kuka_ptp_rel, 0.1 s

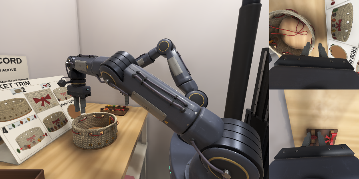R joints 4 28 -17 85 -14 65 -19, 477 -377 60, -5 -1 -100, -11 99 0, 24. L joints -22 66 18 33 -33 93 -73, 613 -26 118, 1 0 -100, 96 -26 1, 30. Torso joints 402. Base. Camera 213 520 347, 22 -95 -20, -97 -23 1

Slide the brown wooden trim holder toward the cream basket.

R: PTP_REL {A1 -1.13, A2 2.33, A3 1.06, A4 -2.77, A5 -2.69, A6 4.24, A7 -4.94}
R: GRIP(64.5)
